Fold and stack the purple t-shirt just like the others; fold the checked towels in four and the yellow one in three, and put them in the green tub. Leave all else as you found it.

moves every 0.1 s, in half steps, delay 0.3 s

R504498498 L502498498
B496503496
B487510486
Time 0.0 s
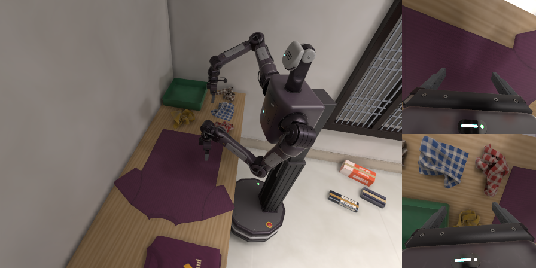C544 R531728584500600500504500400110e598623590 L518752468500600500504500400110e591722420

B476520473
B467529462
B460535454
B457537452
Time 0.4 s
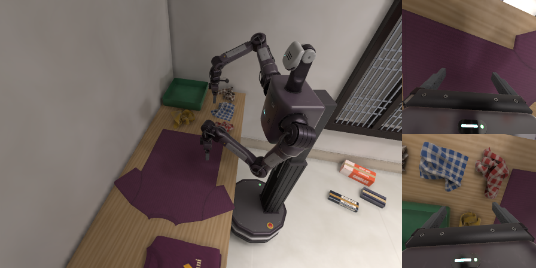C544 R540729584501600499499499400110e609623587 L523752470501600500500500400110e594723417

B459535454
B466530460
B475522469
B485513482
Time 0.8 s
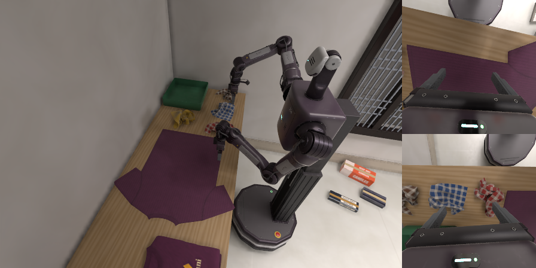C544 R579727579500600500485500401110e645623573 L545751468500600500485500401110e606722407

hold
hold
hold
hold
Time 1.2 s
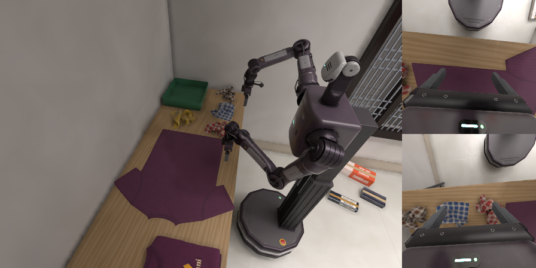C544 R594727575500600500479500402110e659624565 L553752467500600500479500402110e610722403

hold
hold
hold
hold
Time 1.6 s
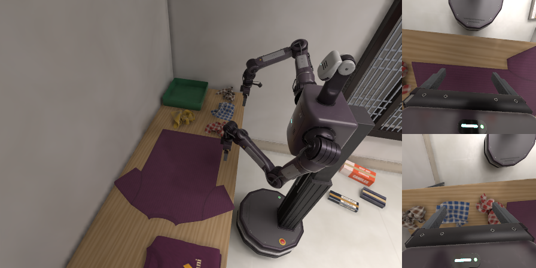C544 R592728576500600500479500402110e658623566 L552752468500600500479500402110e610722403

hold
hold
L501498497
L493494498500502506500
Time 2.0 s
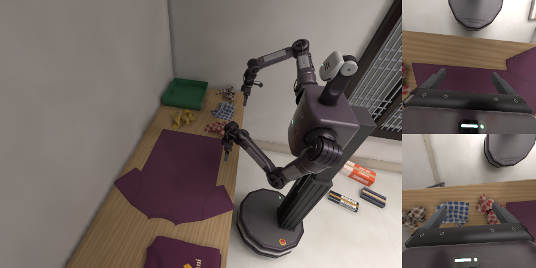C544 R593728576500600500479500402110e658624566 L552752468500600500479500402110e610722403

L477486501501508516500
L456476508500516527500
L438466516500522538500
L428454523499530549500
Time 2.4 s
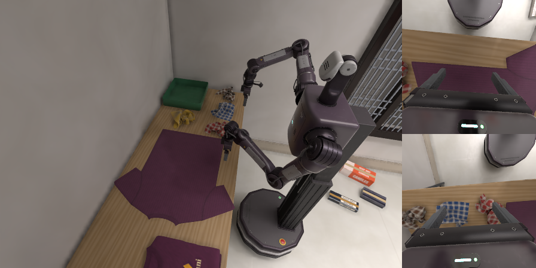C544 R593728576500600500479500402110e659623566 L549751468494600500477499403110e609722402

L424442533499538557500
L431434539501546561500
L443432544498554559500
L460440546495562556500e426452446
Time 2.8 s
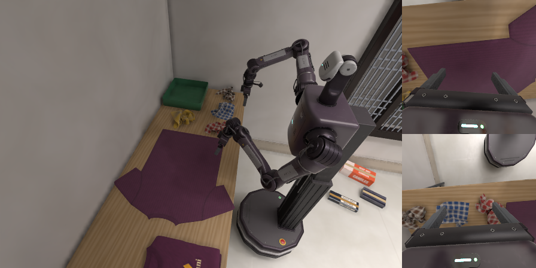C544 R593728576500600500479500402110e659624566 L534741474460592504458486411110e596718395

L479458540491568549500e424438438
L499484523485572538500e428428433
L514514498477572526500e435420428
L524542463469568514500e447414427
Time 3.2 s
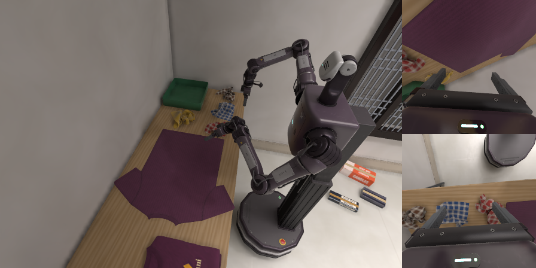C544 R593728576500600500479500402110e659623566 L524729484432568527433459438110e580708382

L529562426465560501500e459410425
L529574388460548488500e472410427
L531578354455536479500e484412430
L534570330455526470500e495414432
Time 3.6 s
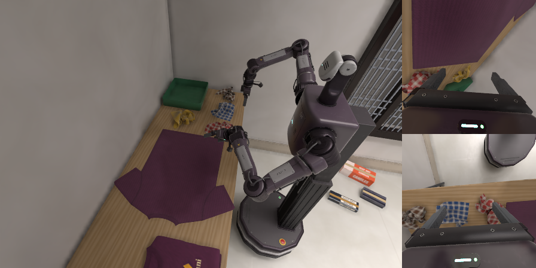C544 R593728576500600500479500402110e659624566 L528737477443569545420441488110e568689365

L539556320457514465500e505422437
L543538320461504462500e512432446
L549524331465498463500e517444455
L551510351470494465500e519454460
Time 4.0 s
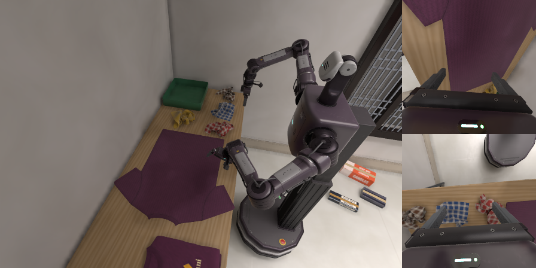C544 R593728576500600500479500402110e659623566 L535752442467590528411460522110e567670349

L549502377476490470500e519466467
L541498405482490476500e515474476
L533496433488492483500e510478486
L521496462493496490500
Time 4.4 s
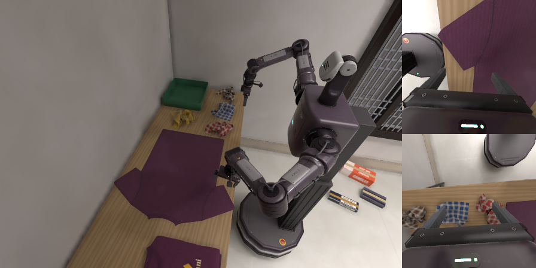C544 R593728576500600500479500402110e659624566 L546755409491599507404490524110e572659339

L512498484496498495500
hold
hold
hold
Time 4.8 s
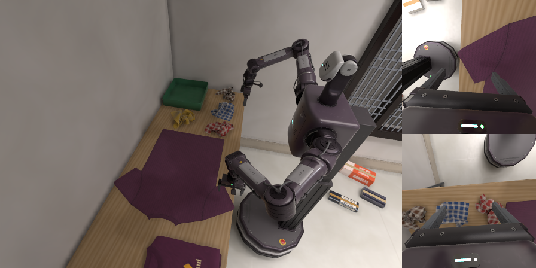C544 R593728576500600500479500402110e659624566 L551754400500600500402500521110e574656336

hold
R506500498
R509504501499500503500
R511510503497500503500e508520506
R511514503495498504500e513528508
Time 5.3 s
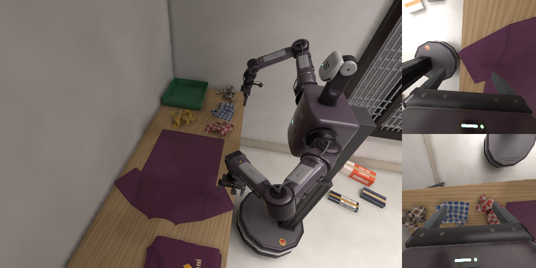C544 R593728576500600500479500402110e659624566 L551754400500600500402500521110e574656336

R513518500495498504500e516532510
R514524498493498504500e516538510
R512530492491496505500e516544510
R510536484491492505500e514552510
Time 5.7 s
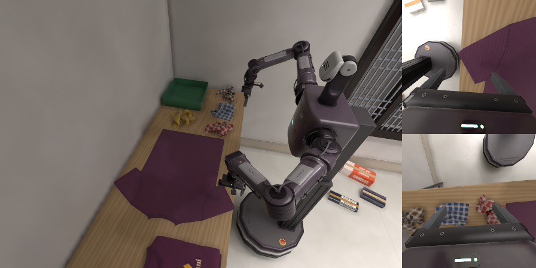C544 R595731577498600497480496402110e663628567 L551754400500600500402500521110e574656336

R505542475489490506500e512562511
R498548467487486506500e507566510
R490550457487482506500e499570509 L501500497
R483550447487478506500e488572508
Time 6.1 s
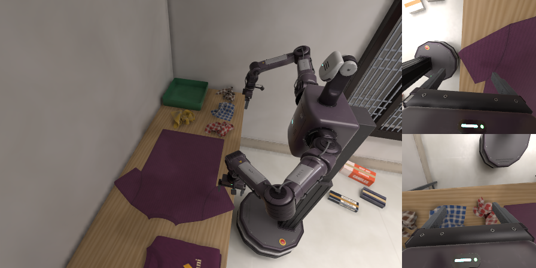C544 R596738575495599490485489402110e666639569 L551754400500600500402500521110e574656336

R472548438488474508500e480572504
R465548429490470507500e470570503
R458542421490466507500e454570500
R448534416492460509500e442560497
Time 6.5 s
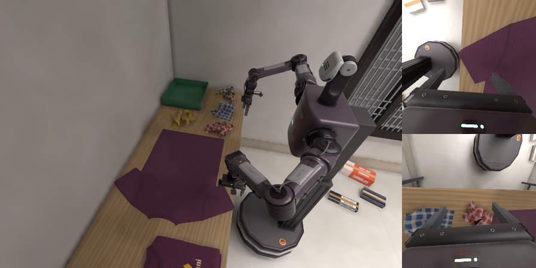C544 R593750565493597478500478402110e665653570 L551754400500600500402500521110e574656336

R450530415494456508500e437548495
R447520420499454509500e428540492
R448514424501452510500e425532488
R448506430505452509500e422520485
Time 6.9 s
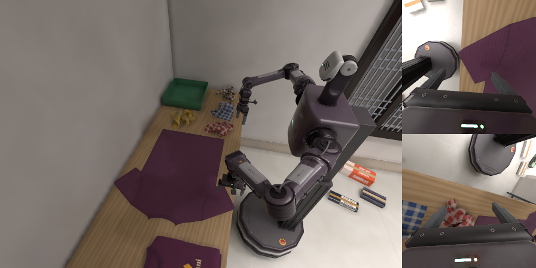C544 R583759548494595469529472408110e653666570 L551754400500600500402500521110e574657336

R449500439507452510500e419508484
R450494449511452509500e422500481
R456492462513454508500e422488479
R459488469515456508500e430482478
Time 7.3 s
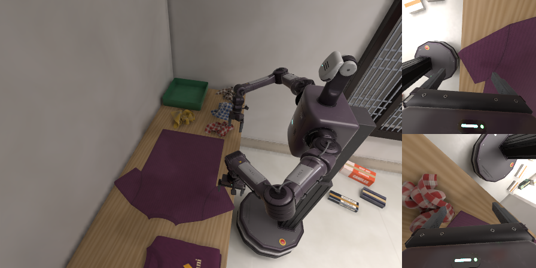C544 R571762532499595470562477425110e637670567 L550754400500600500402500521110e574657336

R460484481517460507500e436482476
R465482488517464507500e440474477
R467480494516468505500e449470479
R470480499516472505500e455476479
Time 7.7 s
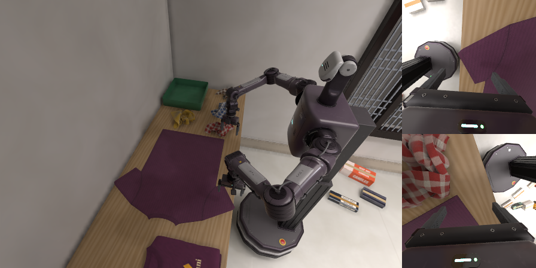C544 R560761524502598481586488450110e622667563 L550754400500600500402500521110e574656336

R476482504514478504500e462476481
R482486504511482503500e472478484
R487488504509486503500
R492490502507492502500
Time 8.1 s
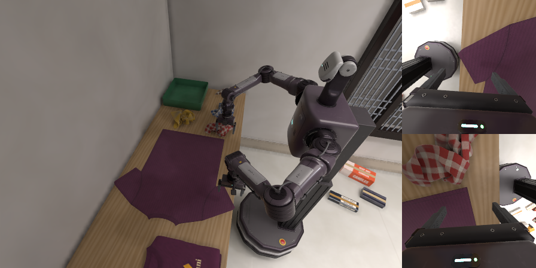C544 R553757523501600493596497471110e613660559 L550754400500600500402500521110e574657336

R496494501504496501500
hold
hold
hold
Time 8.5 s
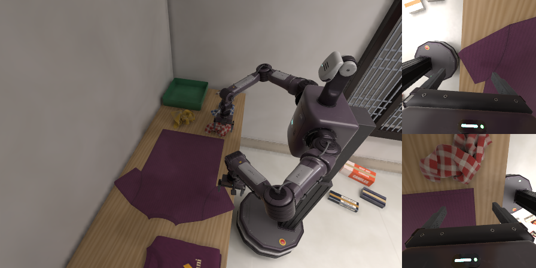C544 R550754524500600500598500479110e610658557 L550754400500600500402500521110e574657336

hold
R504498499
R506498500
hold
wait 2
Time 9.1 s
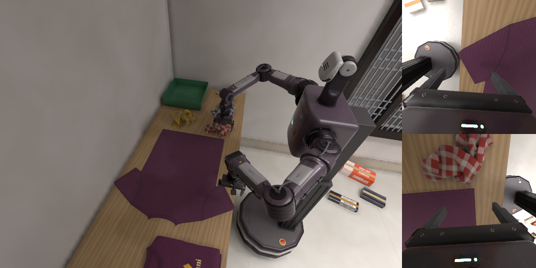C544 R550754524500600500598500479110e610658557 L550754400500600500402500521110e574657336

R502506499500500500495 L502506499500500500495
R502516499500500500480 L501516497500500500480
R502530499 L501530496
R501542502500500500460 L501542496500500500462
R501552502500500500460 L503552495
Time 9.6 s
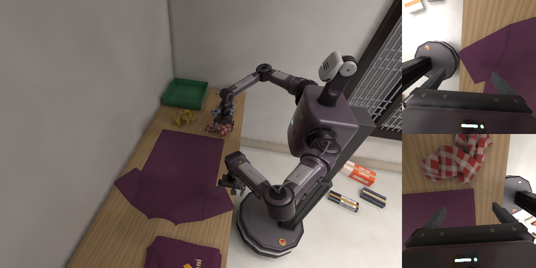C544 R550755524500600500598500479110e610659557 L550756399500600500402500521110e574657336

R501556502501500502460 L504556494500500500469
R503554501501500502460 L503554495
R502550499498500501460 L501550496501500502479
R502544499e486518483 L501544497e490516516
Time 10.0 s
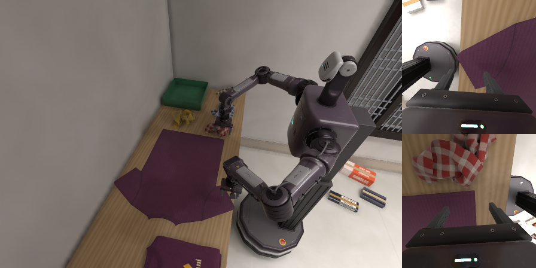C544 R550766524501600500598500479081e608664555 L550766399501600500402501521061e573662338

R503538501 L502540499
R502530499 L502530499
R502524499 L504522499
R502514499 L502512499
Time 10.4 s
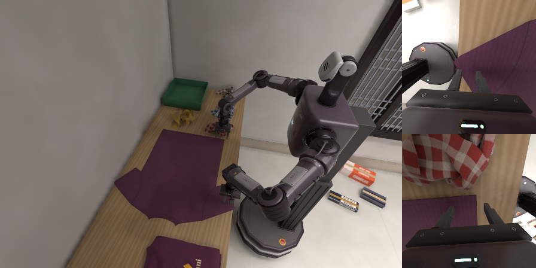C544 R550777525500600500598500479070e606669552 L550777398500600500402500521033e572666340

R502506499 L502508499
hold
hold
hold
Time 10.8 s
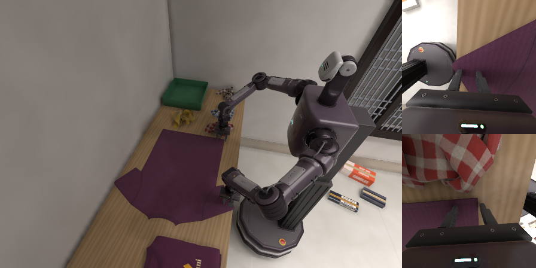C544 R550782524500600500598500479038e606671551 L550782398500600500402500521033e572668341

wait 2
L503496501
hold
L502498499
R503500501
hold
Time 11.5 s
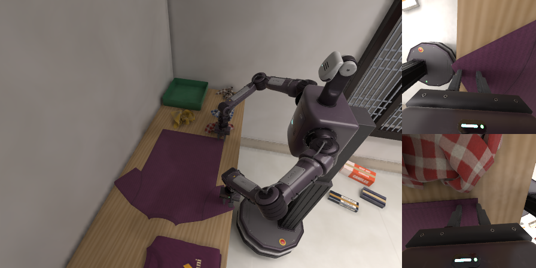C544 R549782524500600500598500479034e606671551 L550782398500600500402500521033e572668341

hold
R504500499 L502500499
R504504499 L502502499
R502504499
R502504499 L502500499
R502504499 L502502499
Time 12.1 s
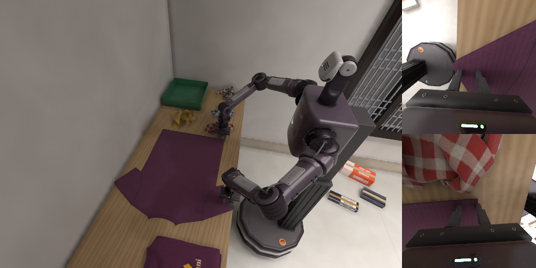C544 R550782525500600500598500479034e606671551 L550782398500600500402500521033e572668341

R503506501
R503506501500500500497 L503502501
R502506499500500500490
R502506499500500500490 L500502500
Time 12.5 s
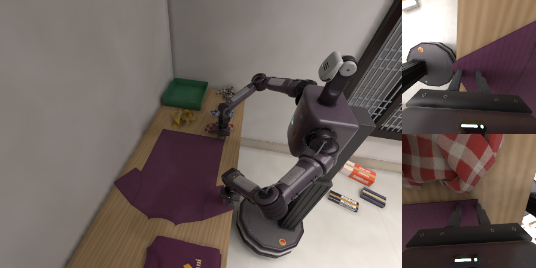C544 R550784524500600500598500479033e605672551 L551783398500600500402500521033e572668341

R503506501500500500490 L500502500
R504506501500500500505
R506504500499500498509
hold
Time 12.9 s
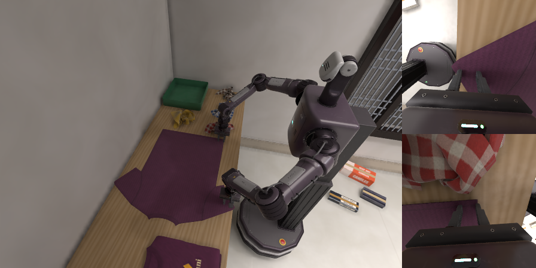C544 R549784524499600500598500479024e605672550 L551783398500600500402500521033e572669342

hold
hold
hold
hold
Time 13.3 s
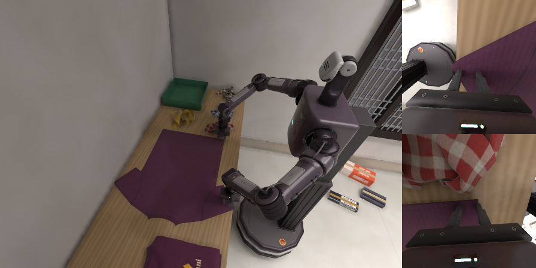C544 R549784524500600500598500479033e605672550 L551783398500600500402500521033e572669342

hold
R504506501 L502500499
L502502499
hold
L501502502
R504504501
R504504501502500499495 L502502499500500500495
R504506501
hold
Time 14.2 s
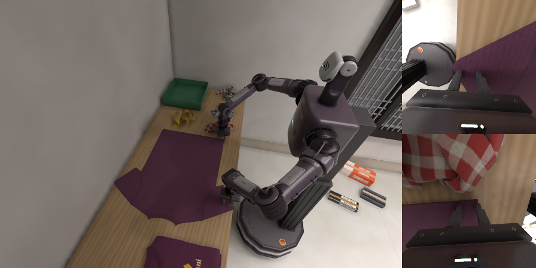C544 R549784524500600500598500479033e605672550 L551784398500600500402500521033e572669342

hold
R506506500499500498497
L503504501500500500497
hold
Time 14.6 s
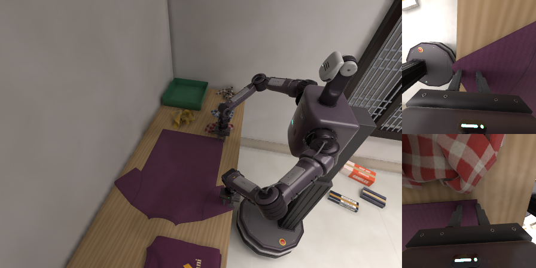C544 R549784524499600501598501479028e605672550 L551784398500600500402500521033e572669342

L503502501
R506506500499500498496 L502502499500500500497
L503504501500500500497
L503504501500500500497
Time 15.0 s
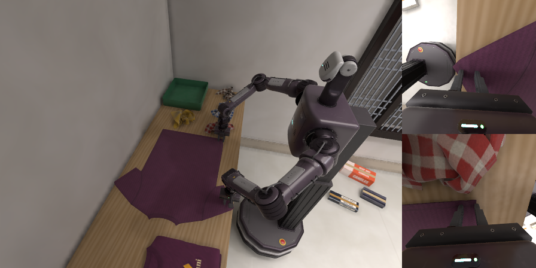C544 R549784524499600500598501479026e605672550 L551784398500600500402500520026e572669342

hold
R506506500499500498494 L502502499500500500496
hold
L504504499
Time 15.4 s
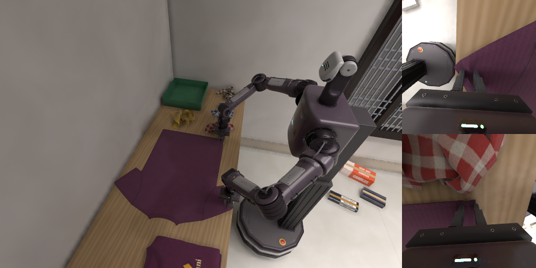C544 R549784524499600500598501479023e605672550 L550784398500600500402500520021e572669342

hold
R506506500500500500493 L504504499500500500494
hold
hold
hold
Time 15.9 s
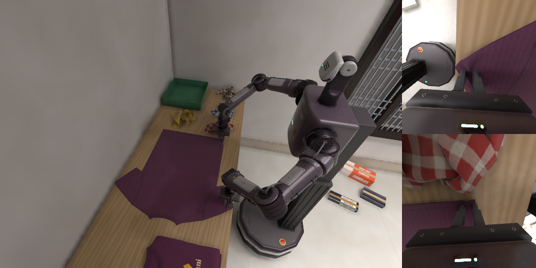C544 R549784524499600500598501479012e605672550 L550784398500600500402500520012e572669342

R507506502499500498496 L502504499498500501496
hold
hold
hold
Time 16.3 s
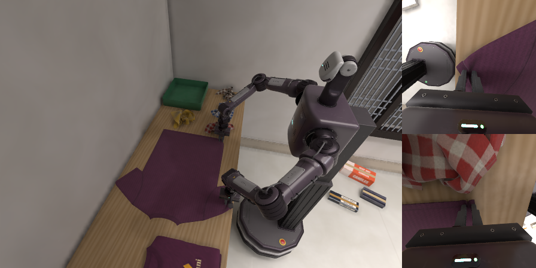C544 R549784524499600500598501479006e605672550 L550784398500600500402500520007e572669342

L504502499500500500495
hold
L503504501
hold
hold
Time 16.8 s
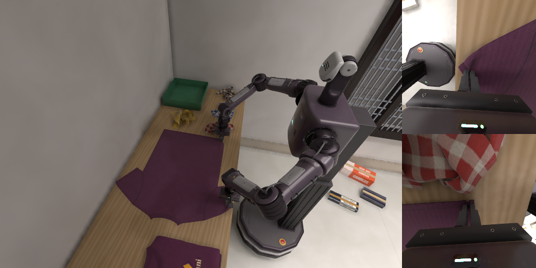C544 R549784524499600500598501479006e605672550 L550784398500600500402500520002e572669342

R504508501
hold
hold
R506506500
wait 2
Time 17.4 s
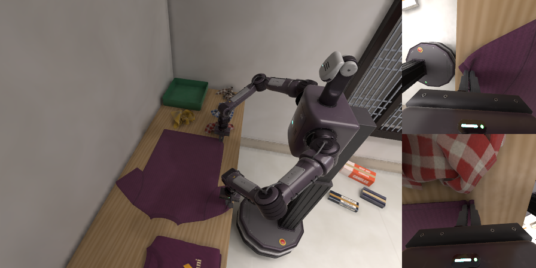C544 R549784524499600500598501479006e605672550 L550784398500600500402500520002e571669342

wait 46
R507504502 L503506501
L503504501
R504502501
R504502501
R504502501500500500495 L503500501
R504498501 L503494501
R504492501 L502488499
R504486501 L502478499
R503482501 L502472499
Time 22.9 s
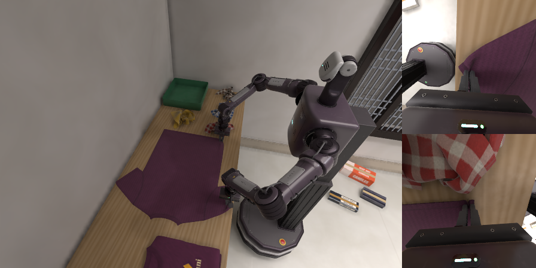C544 R549783524499600500598501479006e606672551 L550783398500600500402500520002e572669342

R503480501 L504474499
R502482499 L504478499
R502490499 L503486501
hold
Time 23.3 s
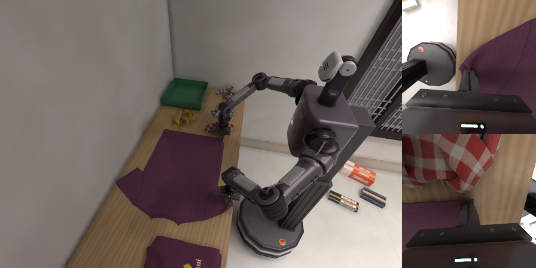C544 R550781525500600500598500479003e607670552 L550779398500600500402500520002e572667340

hold
hold
hold
L502500499
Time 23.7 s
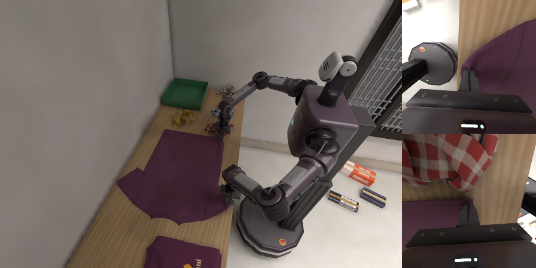C544 R550779525500600500598500479003e607670552 L550777398500600500402500520002e573666340

hold
L502500499
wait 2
R508498498 L508498498
R514498498 L514498498
R524496496 L523496495
R534496493 L534494493
R543496490 L544492492
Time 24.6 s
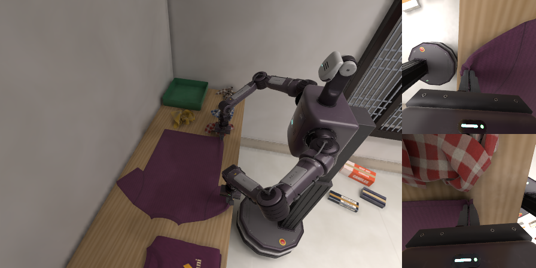C544 R550779524500600500598500479003e608670553 L551777398500600500402500520002e573666339

R549496489 L549492490
R551494490499500498500 L551492488
R551494490 L551492488e514494485
R549496490 L551492490e512492486
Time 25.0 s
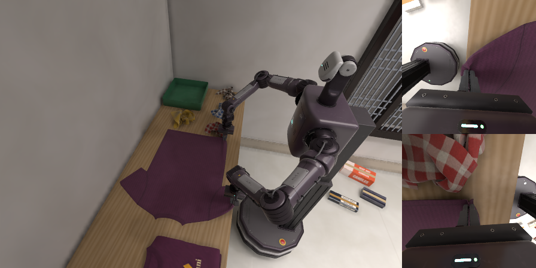C544 R558778523499600500598501479003e613669557 L559775396500600500402500520002e577666335

R549496490 L549492490
R551496490 L549492489
R551496490e521492512 L549492490
R551496490 L551492490
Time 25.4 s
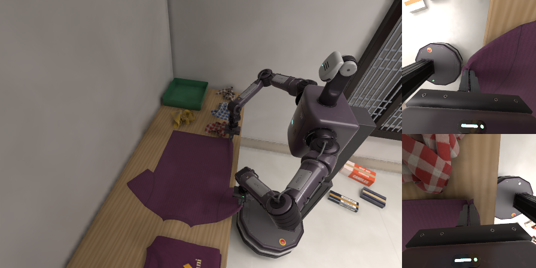C544 R569777521500600500598500479003e619668561 L570774394500600500402500520002e581664331

R549494489 L551494488
R551496488 L551494488
R549496490 L549492490
R544496492 L544492492
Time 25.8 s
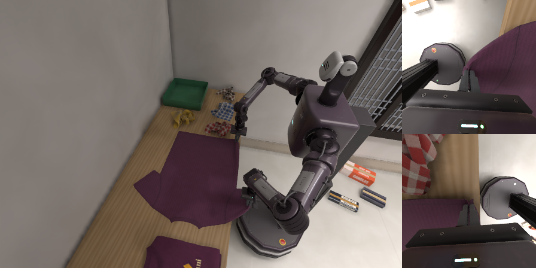C544 R580777518500600500598500479003e625667564 L581772392500600500402500520002e586664327

R536496493 L536494493
R527498493 L525496494
R518500496 L516498497
L508498498
